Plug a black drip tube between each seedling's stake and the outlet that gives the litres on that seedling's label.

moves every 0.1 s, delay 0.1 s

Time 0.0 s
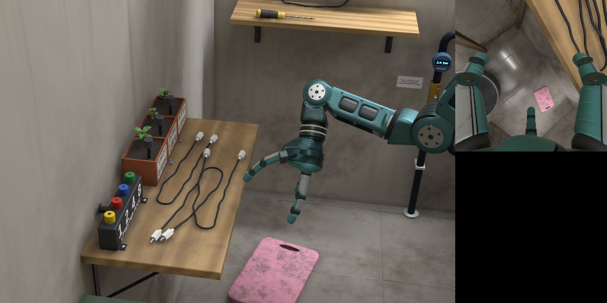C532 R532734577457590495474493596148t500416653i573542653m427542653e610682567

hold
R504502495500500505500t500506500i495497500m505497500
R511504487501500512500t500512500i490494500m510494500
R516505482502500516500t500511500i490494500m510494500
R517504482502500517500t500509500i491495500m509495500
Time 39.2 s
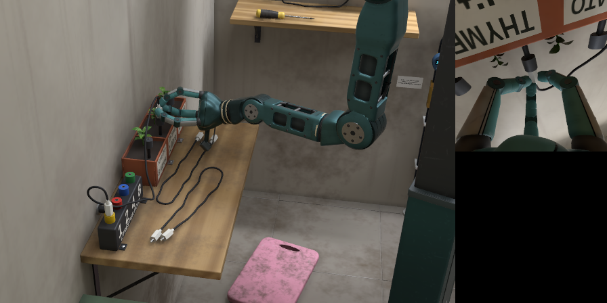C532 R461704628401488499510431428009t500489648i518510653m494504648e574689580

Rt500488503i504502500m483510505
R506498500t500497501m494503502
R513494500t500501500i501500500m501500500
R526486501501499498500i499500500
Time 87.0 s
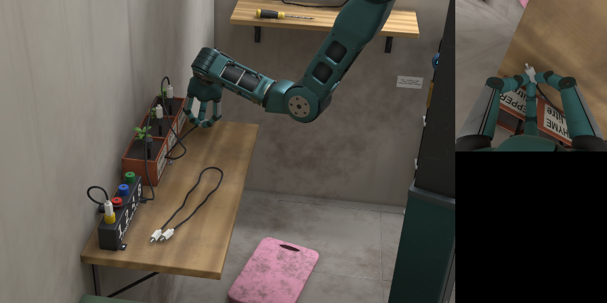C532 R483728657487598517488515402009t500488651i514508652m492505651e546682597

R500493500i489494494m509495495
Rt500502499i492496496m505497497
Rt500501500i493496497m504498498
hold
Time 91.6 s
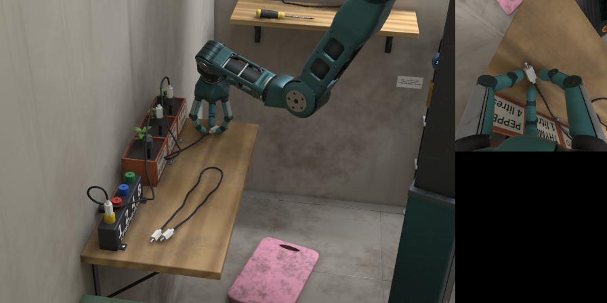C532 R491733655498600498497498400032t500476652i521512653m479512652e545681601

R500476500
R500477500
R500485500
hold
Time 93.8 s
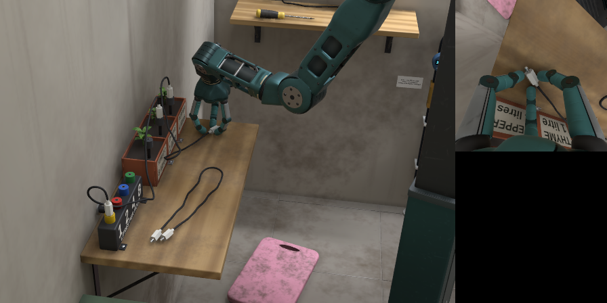C532 R491736656498600498484498401025t500478653i517510653m482510653e543679602

Ri498499500m505497500
Rt500500499i500500499m505497500
Rt500508496i490494495m509495495
Rt500523488i472484481m526485481
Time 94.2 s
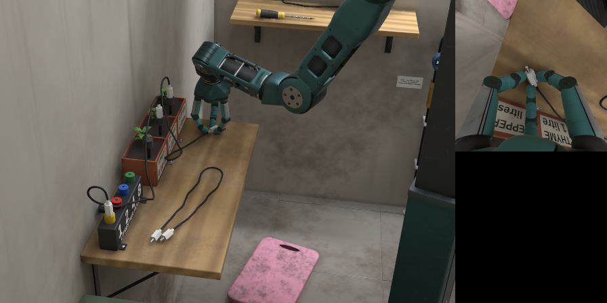C532 R491736656498600498484498401019t500480653i516510653m487508653e543679602

Rt500535478i459476464m538478463
Rt500534476i457475459m539478460
Rt500524484i459477465m532481469
Rt500521485
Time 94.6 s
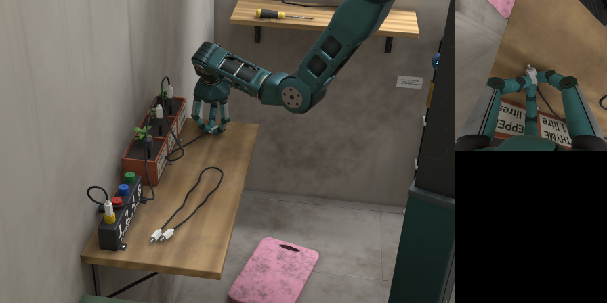C532 R490736656498600498484497401005t500493647i516509652m494504649e543679602

R501500499i459476464
R501496499t500522484i458476462m532482468
R501490500i457475461m533481467
R501485500t500518487i461478468m528484474
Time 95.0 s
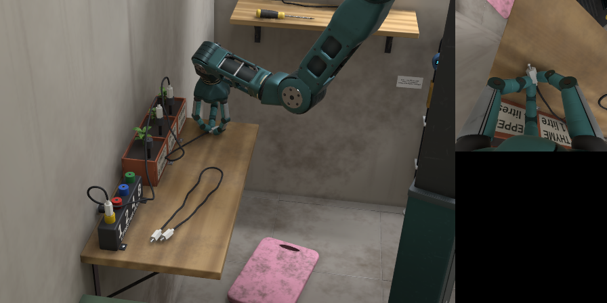C532 R490735656498600497484497401005t500493647i516509652m494504649e543679602

R500482500t500516490i464479472m525486478
R500481500
R500487500
hold
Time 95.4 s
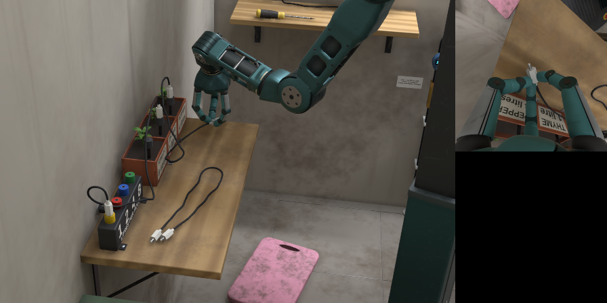C532 R491727656497600497484497401005t500493647i516509653m494503649e543679603

hold
hold
R503493498499502504500
R506486495498504509500
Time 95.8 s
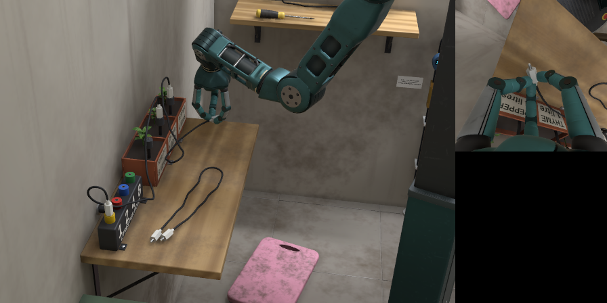C532 R491726656495600496483496402005t500493647i516509653m494504649e543680602

R508481488497506513500
R507478482496507515500
R503478475496507516500t500517489i462478470m527484476
R498480469496507517500t500520485i459476464m530483471
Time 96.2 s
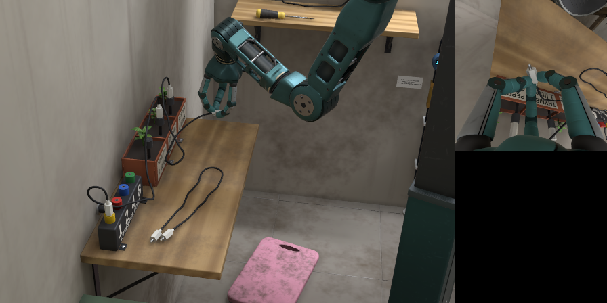C532 R493717648473596493475486404005t500493647i516509653m494503649e552684598

R494482462495507517500t500523483i456475459m533481466
R491483458495507517500t500525481i455474456m534480463
R488485455496507516500
R485487452496507516500
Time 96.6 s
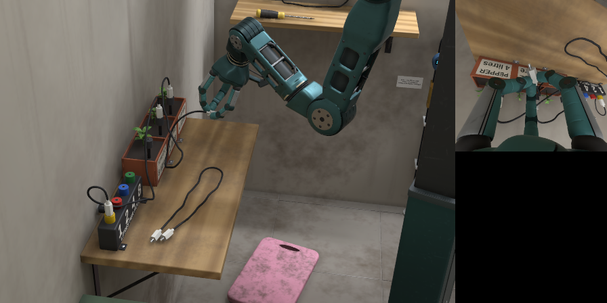C532 R489709630449586492470474408005t500494647i516509653m494503649e561687588

R483489451496507516500
R482490451496507516500
R480492452495507515500
R479494452495506515500
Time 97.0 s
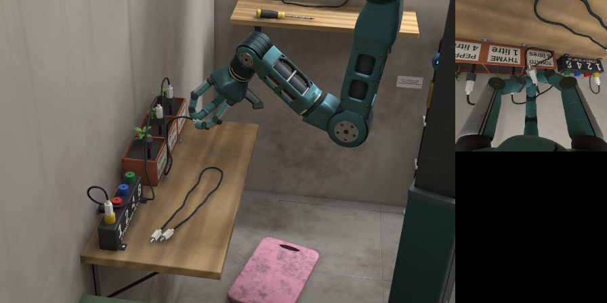C532 R480704609430571494468461414005t500494647i516509653m494503649e570689581

R477495452496506516500
R476497453496507516500
R475499454496507516500
R473501455496507517500
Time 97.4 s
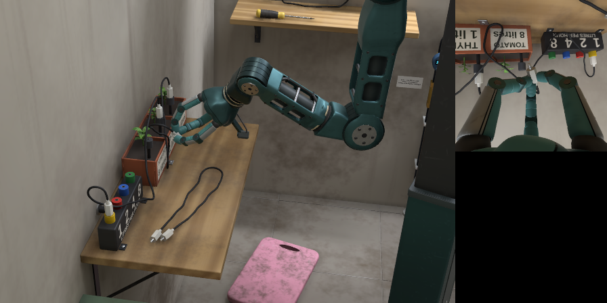C532 R470702588415553499470449419004t500494647i516509653m494503649e574689580

R472502457495507517500
R472504461495507517500
R472507467496507517500t500523483i456475460m533481467
R472509473496507517500i456475459m533481466
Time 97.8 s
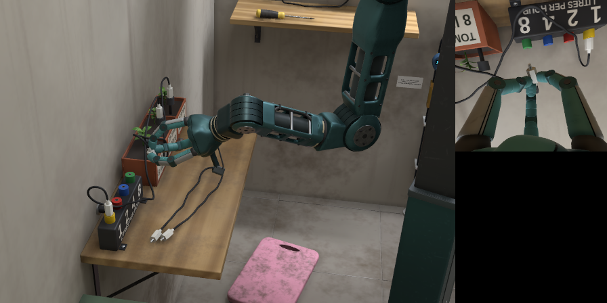C532 R457703571405529506476438426005t500494647i516509653m494503649e569689577

R473512480496507517500t500525481i455474456m534480463
R476513486495507516500
R482511493496506512500
R489508498498504508500t500523483i456475460m533481467
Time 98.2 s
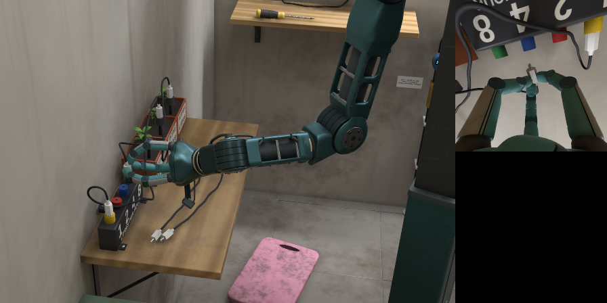C532 R447708564401508515484429432004t500494647i516509653m494503649e560687573

R495504500499501504500t500520486i459477465m530483472
Rt500516490i464479472m525486478
hold
hold
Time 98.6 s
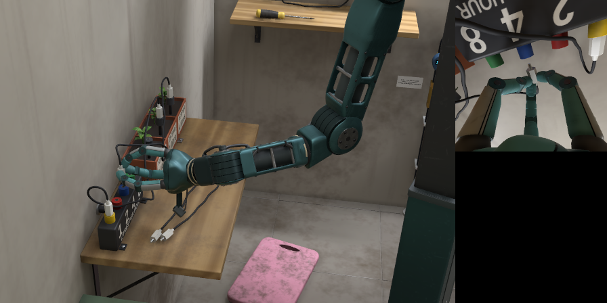C532 R446709564401504516486427433005t500493647i516509653m494503649e559687572

hold
hold
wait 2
R500503500
R500505500499501500500
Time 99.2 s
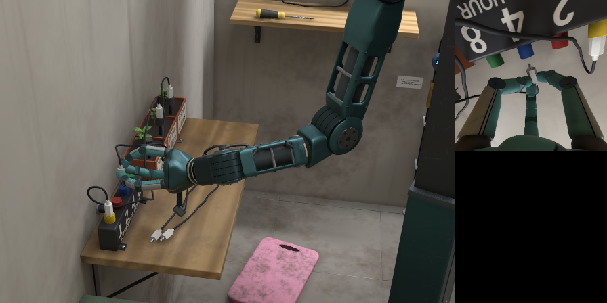C532 R446709564401504516486427433005t500494648i516510653m494503649e559687572

R500506500
R500505500
R500504500
R500505500
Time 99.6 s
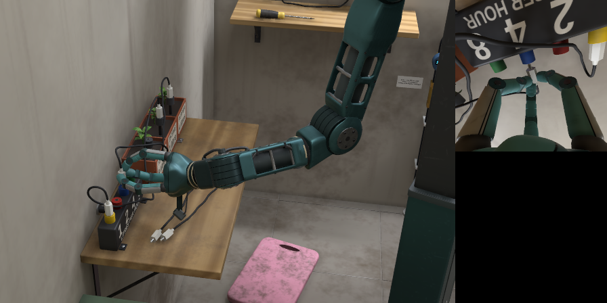C532 R446711564402505517485427433005t500494648i516510653m494503649e559687572

R500507500
R500508500
R500510501t500519487i460477467m529483473
R500513501t500522484i457475461m532482468
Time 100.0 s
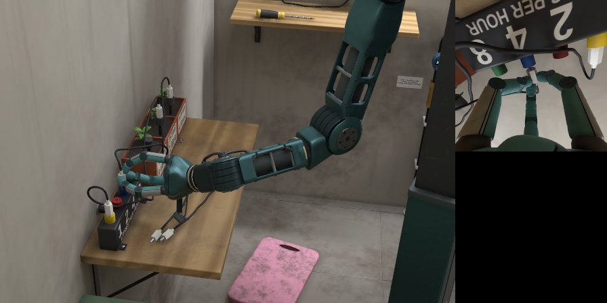C532 R446713564401503517486426434005t500494647i516510653m494504649e558687571

R500516501t500524480i455474455m535480462
R500517501t500524481
R500520501i455474456
R500523501
